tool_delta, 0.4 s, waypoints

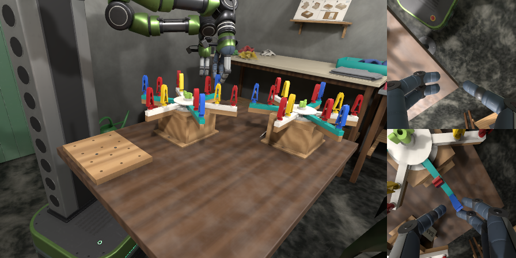R 107 191 858, -5 99 10, -24 -11 97, 23, tips 0 -18 144, 12 27 147, -12 16 145. L 58 247 1130, 0 100 0, -1 0 100, 37, tips 0 28 130, 12 -27 131, -12 -26 131. Base. Camera 354, 2 42 91, 100 -5 0

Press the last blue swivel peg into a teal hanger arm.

R500503471500500500504t500497502i500495500m500506501 L500500500500500500501t500500500i500500500m500500500 B500500500
